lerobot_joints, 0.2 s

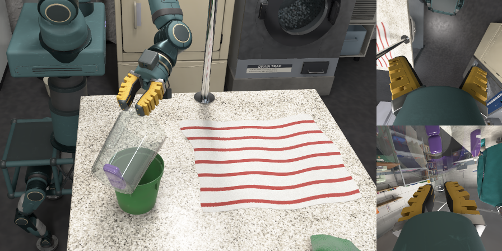R joints -1 33 -69 104 -78 45 131, 258 -724 298, -49 -80 -34, 85 -52 0, 18. L joints -46 14 -4 95 -14 85 45, 393 -18 460, 0 0 -100, 0 100 0, 87. Torso joints 180. Camera 239 -1486 848, 14 77 -62, 99 -13 6
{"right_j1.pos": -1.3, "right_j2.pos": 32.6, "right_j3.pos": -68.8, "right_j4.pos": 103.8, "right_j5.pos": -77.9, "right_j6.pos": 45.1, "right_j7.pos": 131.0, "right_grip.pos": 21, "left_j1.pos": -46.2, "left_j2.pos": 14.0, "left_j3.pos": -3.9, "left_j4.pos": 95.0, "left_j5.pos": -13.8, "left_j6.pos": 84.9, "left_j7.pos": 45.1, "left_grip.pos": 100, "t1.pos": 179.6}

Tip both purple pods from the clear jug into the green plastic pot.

{"right_j1.pos": -2.8, "right_j2.pos": 35.0, "right_j3.pos": -69.2, "right_j4.pos": 105.6, "right_j5.pos": -81.2, "right_j6.pos": 47.5, "right_j7.pos": 136.7, "right_grip.pos": 9, "left_j1.pos": -46.2, "left_j2.pos": 14.0, "left_j3.pos": -3.9, "left_j4.pos": 95.0, "left_j5.pos": -13.8, "left_j6.pos": 84.9, "left_j7.pos": 45.1, "left_grip.pos": 100, "t1.pos": 179.4}
